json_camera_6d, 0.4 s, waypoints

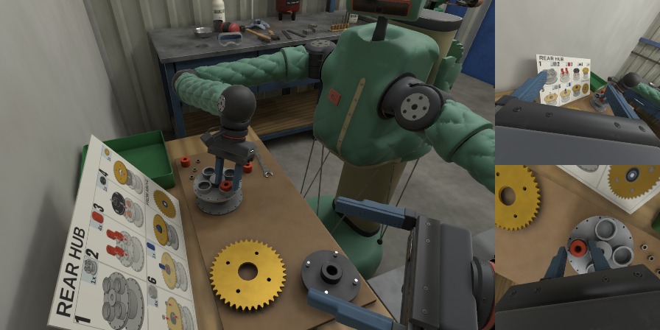R -54 46 756, -15 91 39, -87 -30 38, 42. L 96 91 315, -90 -21 39, 42 -67 62, 110. Camera 616, -1 -77 -63
{"right": {"position": [-0.054, 0.046, 0.756], "rotation": [-0.467, 0.284, -0.837, -0.872, -0.304, 0.383], "gripper": 0.042}, "left": {"position": [0.096, 0.091, 0.315], "rotation": [-0.127, -0.716, -0.687, 0.422, -0.666, 0.615], "gripper": 0.110}}

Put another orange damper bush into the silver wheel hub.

{"right": {"position": [-0.051, 0.028, 0.754], "rotation": [-0.469, 0.286, -0.836, -0.872, -0.301, 0.386], "gripper": 0.042}, "left": {"position": [0.095, 0.091, 0.315], "rotation": [-0.127, -0.717, -0.686, 0.422, -0.665, 0.616], "gripper": 0.110}}
